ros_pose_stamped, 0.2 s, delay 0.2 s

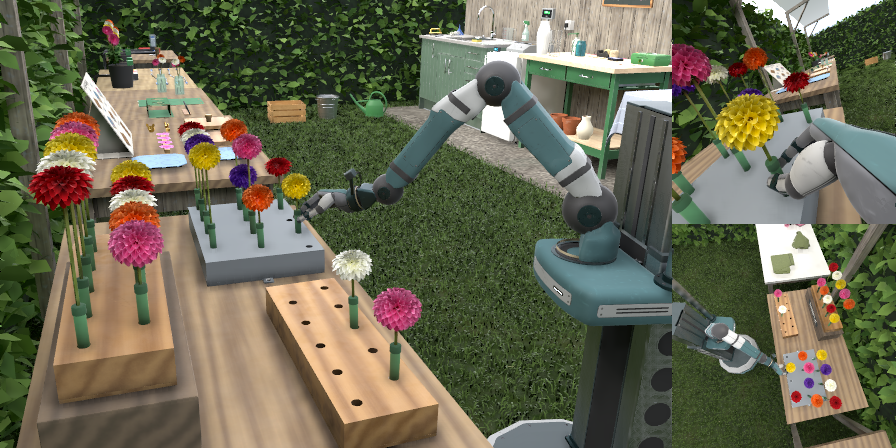R 690 -248 42, 85 24 -47, 27 -96 -1, 5, tips 15 32 125, 16 60 126, 6 43 74. Base. Camera 717 1318 581, -7 -94 -34, -100 7 1
pose: {position: {x: 0.6902, y: -0.2484, z: 0.0418}, orientation: {x: -0.850, y: -0.116, z: -0.508, w: 0.073}}
gripper: {position: 0.0045}
thumb: {thumb_x: 0.0153, thumb_y: 0.0320, thumb_z: 0.1249}
index: {index_x: 0.0158, index_y: 0.0600, index_z: 0.1262}
middle: {middle_x: 0.0065, middle_y: 0.0431, middle_z: 0.0744}
base: {forward: 0.0000, left: 0.0000, turn_left: 0.000}

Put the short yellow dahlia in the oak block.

pose: {position: {x: 0.6905, y: -0.2483, z: 0.0495}, orientation: {x: -0.850, y: -0.117, z: -0.508, w: 0.074}}
gripper: {position: 0.0000}
thumb: {thumb_x: 0.0162, thumb_y: 0.0424, thumb_z: 0.1212}
index: {index_x: 0.0177, index_y: 0.0498, index_z: 0.1225}
middle: {middle_x: 0.0065, middle_y: 0.0433, middle_z: 0.0704}
